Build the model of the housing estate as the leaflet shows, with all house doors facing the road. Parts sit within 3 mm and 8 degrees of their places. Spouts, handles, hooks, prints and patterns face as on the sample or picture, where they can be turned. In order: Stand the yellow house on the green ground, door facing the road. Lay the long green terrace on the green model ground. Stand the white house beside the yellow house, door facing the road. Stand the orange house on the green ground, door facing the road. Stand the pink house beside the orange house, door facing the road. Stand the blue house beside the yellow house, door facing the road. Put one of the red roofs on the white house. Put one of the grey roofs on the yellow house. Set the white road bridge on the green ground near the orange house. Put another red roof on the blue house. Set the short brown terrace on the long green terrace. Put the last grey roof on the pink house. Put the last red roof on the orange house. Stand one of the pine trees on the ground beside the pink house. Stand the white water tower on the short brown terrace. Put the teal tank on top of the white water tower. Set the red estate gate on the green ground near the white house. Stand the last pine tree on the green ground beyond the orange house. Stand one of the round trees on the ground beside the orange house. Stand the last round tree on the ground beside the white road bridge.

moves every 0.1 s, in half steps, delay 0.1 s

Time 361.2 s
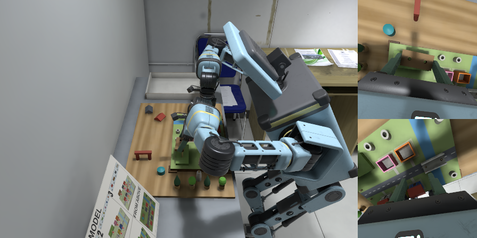C537 R528711535496600500526501596056e545653612 L498714494462592505510499600079e526655414

R402500562504548507500
R402500562504548507500
R402500562504548507500e496502496
R404500560504548504500e491496487
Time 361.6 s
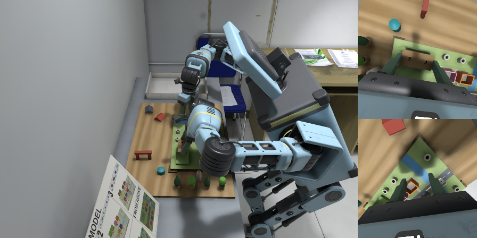C537 R504711551492600505563501578056e546655615 L500715491463593502503499600079e526655414

R404500560504548504500
R404500560507548505500
R404500560507548505500
R404500558507548505500
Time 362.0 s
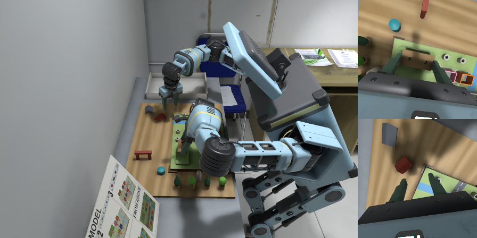C537 R485711563492599510584501554056e543656611 L500715491463593502503499600079e526655414

R408504556507546505500
R418520553507542502500
R428532543504534502500
R446536530504526502500
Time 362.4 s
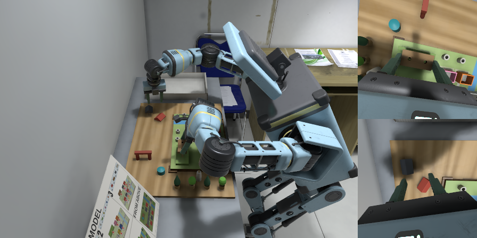C537 R463712577496598518599500517056e535659600 L500715491463593502503499600079e526655414

R465532518504516502500
R484520506503508503500
hold
L500500500
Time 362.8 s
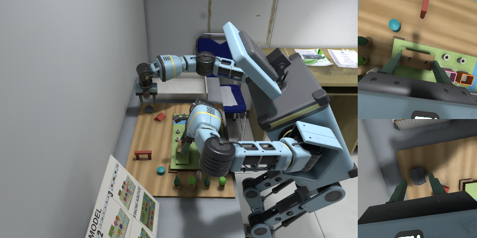C537 R455719582499598520600501503056e530664590 L500715491463593502503499600079e526655414

hold
hold
hold
L500502500
L500504500501500501500
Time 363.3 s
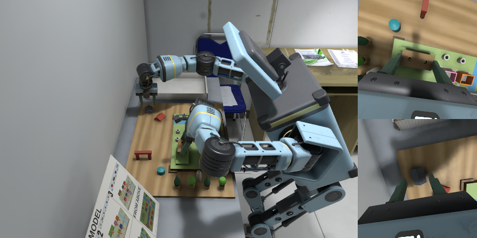C537 R455719582498598520600501503056e531664591 L500715491463593502503499600079e526655414

L500508500
L500510500
L500510500
R499500501 L501510501
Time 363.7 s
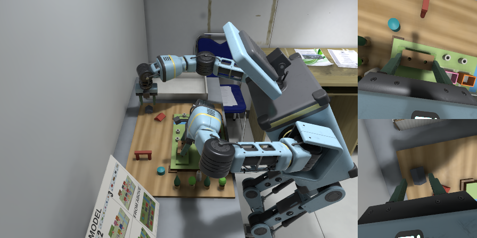C537 R455719582498598520600501503056e531664591 L500716491462593502503499600079e526656413

L501510501
L500510500
L500512500
L500512500
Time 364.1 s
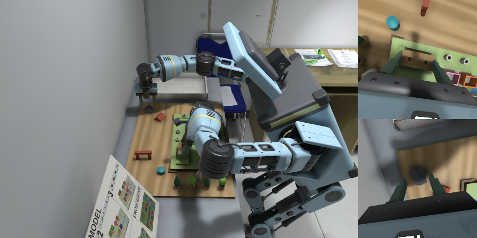C537 R455719582498598520600501503056e530664591 L500719491462593502503499600079e526657413

L500510500
L500510500
L500510500
L500510500
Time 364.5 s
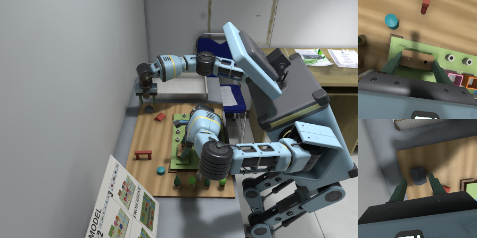C537 R455719582498598520600501503056e530664591 L500721491462593502503499600079e525659414

L500510500
L500510500
L501508499
hold
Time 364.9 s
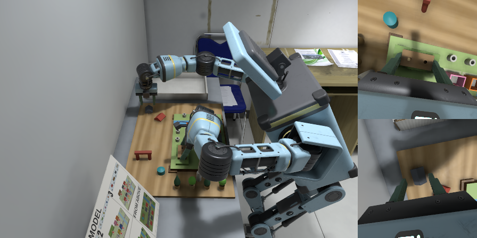C537 R455719582498598520600501503056e530664591 L500724491462593502503499600079e525660414

L500502500
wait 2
R500510500500498500500 L500502500500500500510
R501522499500496500500
R501538499500494500500
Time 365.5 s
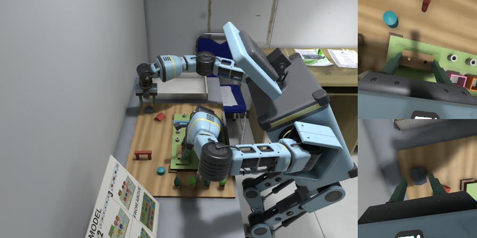C537 R455720582498598520600502504056e530664591 L501724491462593502503499600083e525660414

R501546499500494500500
R500540497500496500500
R499526499500496500500
R500514500
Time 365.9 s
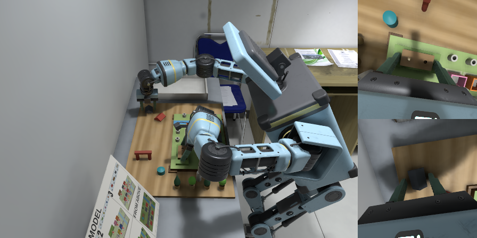C537 R455728582497598520600501507056e531668592 L501724491462593502503499600089e525660414

R500504500
hold
R500500500500500500481
hold
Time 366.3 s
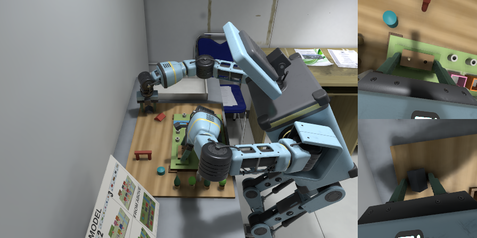C537 R455730582497598520600502509056e530669592 L501724491462593502503499600089e525660414

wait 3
R500500500500500500495
hold
hold
R500480500 L500480500e503484500
R501458499 L499458499e507468496
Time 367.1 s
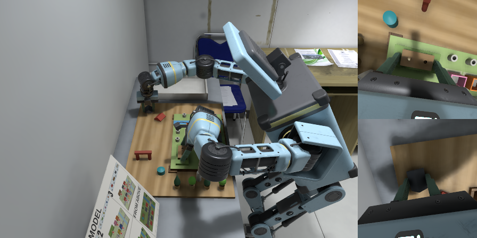C537 R455730582497598520600502509041e530669592 L501724491462593502503499600089e525660414

R509434489500502500500 L493436490500500497500
R522430477e508456509 L488430478500500492500e509484492
R536442456500502500500 L475444458499500484500e517480465
R554476438 L466478436500500476500
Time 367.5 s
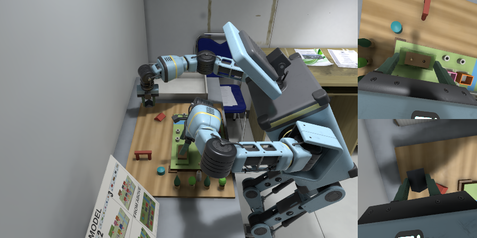C537 R456720580497598520600502508041e532662593 L499713490464593502503499600089e527654411

R566494424499504499500 L456494421500500470500
R571496417499506499500 L452498417499500469500
R575502413 L454500420497500470500
R575502416499504499500e502484496 L461502430498500474500
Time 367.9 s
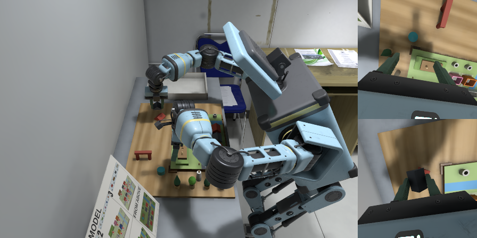C537 R468714566497598520600502506041e535657598 L491708475482598502503499600089e531656402

R575500416499506499500 L471502450499500482500
R575500413 L483500469499500490500
R575500413500504500500 L494500487499500496500
R575500413500504500500 L499500496
